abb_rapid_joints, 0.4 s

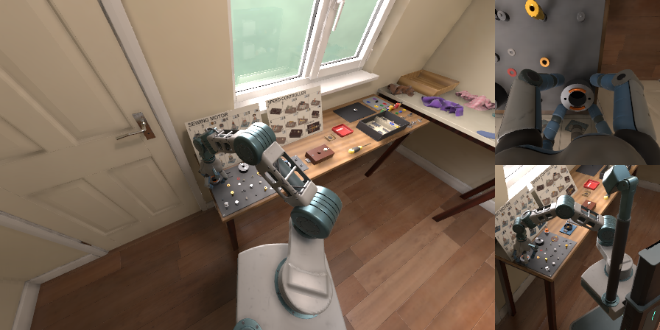R joints 14 -65 52 74 0 55 -21, 525 332 773, -1 0 -100, 31 95 -1, 68, tips 0 -44 157, 43 0 157, 0 43 157, -43 0 157. Torso joints 529. Base. Head -1 50. Camera 17 162 1497, 64 -1 -77, -1 -100 0
MoveAbsJ [14.0,-64.6,52.1,73.8,-0.3,54.5,-21.2], vmax, fine, tool0;
g_MoveTo 68.1;
Set_thumb [0.0,-43.6,157.0];
Set_index [43.3,0.0,157.3];
Set_middle [0.0,43.5,157.1];
Set_ring [-43.3,0.0,157.4];
Set_torso [528.9];
Set_base [0.0,0.0,0.0];
Set_head [-0.7,50.1];

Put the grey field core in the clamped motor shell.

g_MoveTo 54.8;
Set_thumb [0.0,-36.6,157.0];
Set_index [36.0,0.0,157.3];
Set_middle [0.0,36.6,157.0];
Set_ring [-34.7,0.0,157.3];
Set_base [0.2,0.0,0.0];
